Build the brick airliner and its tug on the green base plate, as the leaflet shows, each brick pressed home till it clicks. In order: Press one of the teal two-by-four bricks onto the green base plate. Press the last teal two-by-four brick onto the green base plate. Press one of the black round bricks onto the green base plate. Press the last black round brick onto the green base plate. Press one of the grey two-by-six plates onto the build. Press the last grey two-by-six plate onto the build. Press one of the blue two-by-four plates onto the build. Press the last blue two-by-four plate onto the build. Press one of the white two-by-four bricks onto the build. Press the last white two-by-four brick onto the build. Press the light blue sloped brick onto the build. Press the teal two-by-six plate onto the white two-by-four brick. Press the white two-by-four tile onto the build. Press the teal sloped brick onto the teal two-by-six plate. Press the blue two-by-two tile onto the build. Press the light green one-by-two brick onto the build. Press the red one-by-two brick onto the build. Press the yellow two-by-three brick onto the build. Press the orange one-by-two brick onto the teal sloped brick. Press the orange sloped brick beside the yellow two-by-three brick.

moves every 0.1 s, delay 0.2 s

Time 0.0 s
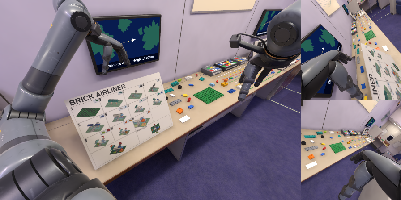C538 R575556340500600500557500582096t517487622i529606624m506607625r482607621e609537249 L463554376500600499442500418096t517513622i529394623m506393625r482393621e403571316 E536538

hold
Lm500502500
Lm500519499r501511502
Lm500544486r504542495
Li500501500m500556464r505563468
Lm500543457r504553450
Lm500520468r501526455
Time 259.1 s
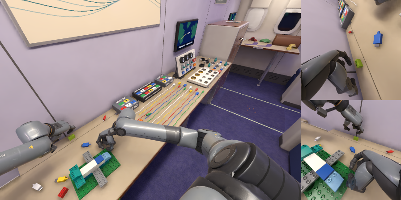C538 R441648339488587452413515548003t517532608i525560609m506544575r487540567e555608323 L380645353454588513461494408025t517483608i527425609m506456575r487460567e389560245 E462538

L500508500
L500508499i500499500
L500509499
L499508498
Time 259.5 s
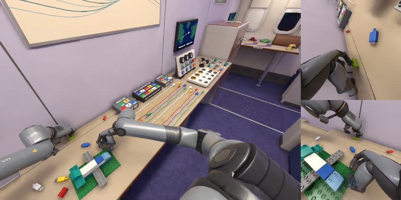C538 R441648339488587452413515548003t517532608i525560609m506544575r487540567e555608324 L380649354454588514461495408025t517483608i526426608m506456575r487460567e390564246 E462538

Li500498502
R499500500 Li500498502
Li500498503
L502507497
L506505496i500497503
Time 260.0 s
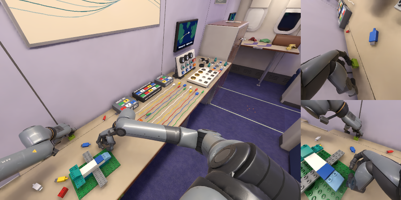C538 R441648339488587452413515548003t517532608i525560609m506544575r487540567e555608324 L380649354455588515461496408025t517483608i526426608m506456575r487460567e390564246 E462538

L510504495
R500500501 L512504495
L510504497
hold
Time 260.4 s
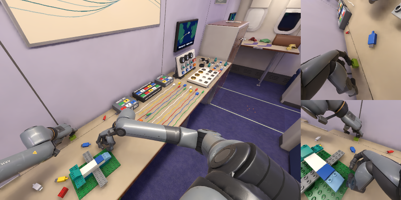C538 R441648339488587452413515548003t517532608i525560609m506544575r487540567e555608324 L383648353455588515461495408025t517483608i527425610m506456575r487460567e389564244 E462538

R500501501 L502502499
L502499499i500498500
L502492499
L501482500
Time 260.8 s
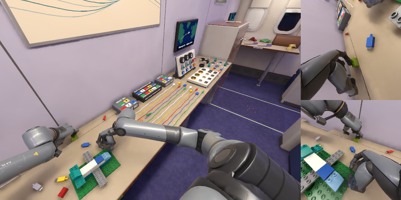C538 R441648339488587452413515548003t517532608i525560609m506544575r487540567e555608324 L384648352455588514461495408026t517483608i527424610m506456575r487460567e389565244 E462538

L503477502499500495500i500501499
R500499499 L507478505499501486500i500502499
L511482509500501481500
L511488510501501484500e503493508
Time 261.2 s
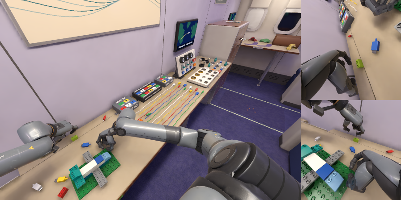C538 R441648339488587452413515548003t517532608i525560609m506544575r487540567e555608324 L386641353460591513460496408026t517483608i527424609m506456575r487460567e388560243 E462538

Re500498502 L511494508500501488500
L507499503
hold
R500501499
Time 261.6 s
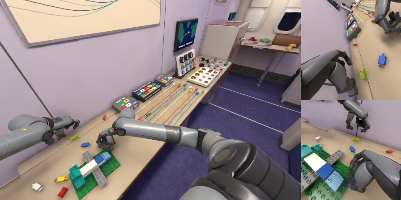C538 R441648338488587452413515548003t517532608i525560609m506544575r487540567e555608324 L391637357480597514459505409026t517483608i527425609m506456575r487460567e390555246 E462538

hold
L499504501
L497521503500503499500
L496537505500506499500
L497536503500504500500
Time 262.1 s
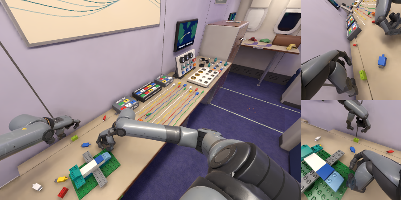C538 R441648338488587452413515548003t517532608i525560609m506544575r487540567e555607324 L391638357480597514459505409026t517483608i527425609m506456575r487460567e390555247 E462538

R500500501 L499525501t501496500i500503500
L500514500t501495500i500505500
L501509500
Lt500497500i500505500
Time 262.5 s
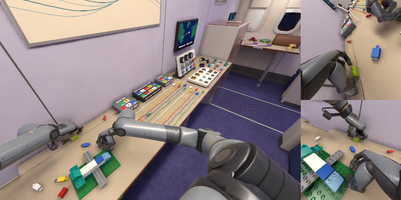C538 R441648338488587451413515548003t517532608i525560609m506544575r487540567e555607324 L390652358482597515455505411025t517482608i527425609m506456575r487460567e394567250 E462538

Li500505500
L499500500t500498500i500505500
Li500501500
Lt501495498i500506497m500500499r500500498
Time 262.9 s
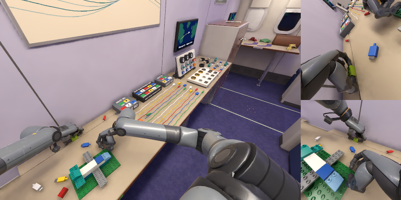C538 R441648339488587452413515548003t517532608i525560609m506544575r487540567e555607324 L390654358482597515455505411017t518478608i526431609m506456575r487460567e395569250 E462538

Lt501488495i499512494m500500497r500500497
L500500499t502483493i499516491
Lm500500497r500500497
R500500499 Lt502482494i499518492m500500497r500500497
